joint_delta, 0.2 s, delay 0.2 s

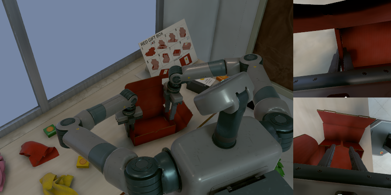R joints 83 31 -99 97 -95 74 -22, 608 -115 80, 0 9 -100, -100 1 1, 49. L joints 71 26 -90 92 -108 82 -113, 609 108 15, 0 0 -100, 0 -100 0, 9. Torso joints 794. Base. Camera -373 413 1233, 68 -28 -68, -38 -93 0

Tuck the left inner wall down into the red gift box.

R496500498500498498500501 L505502501510503505507535 T499 B500500500
